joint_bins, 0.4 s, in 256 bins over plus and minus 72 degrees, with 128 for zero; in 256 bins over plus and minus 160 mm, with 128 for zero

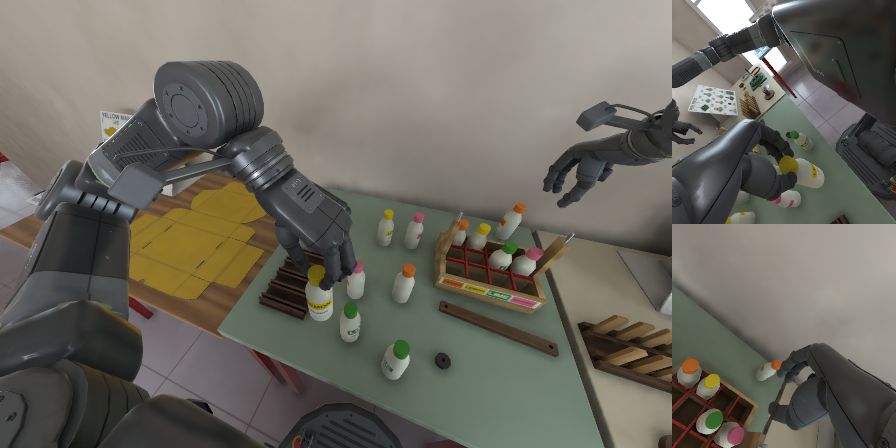R joints 108 47 -88 85 78 -73 35, 603 -256 237, 0 0 -100, 100 8 0, 36, tips 15 22 125, 23 72 126, 6 72 126, -10 41 64, -21 39 59. L joints 93 56 -53 132 124 -81 -12, 254 121 255, 0 1 -100, 9 100 1, 17, tips 15 -30 125, 24 -63 126, 6 -62 125, -10 -41 57, -22 -41 52. Torso joints 269. Base. Camera 101 30 514, 67 27 -69, 35 -94 -2

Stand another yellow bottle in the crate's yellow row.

128 128 128 128 129 128 127 96 128 128 128 128 128 128 128 128 128 128 127 129 128 128 128 139 101 111 121 95 137 173 7 128 128 128 128 128 128 128 128 128 128 126 127 128 128 128 128 128 128 128
